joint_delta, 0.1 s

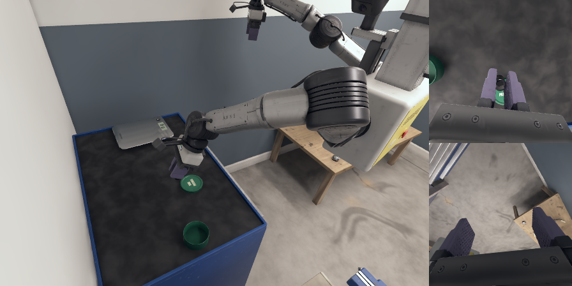R joints 122 -16 -115 20 -47 107 -13, 605 61 342, 0 1 -100, 76 -66 0, 94. L joints 23 131 -55 115 88 -45 -103, 262 686 106, 16 40 -90, 93 -37 0, 16. Torso joints 404. Base. Camera -178 952 631, 57 -53 -62, -63 -77 7

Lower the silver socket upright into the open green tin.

L540545415519502529509484 B500500500
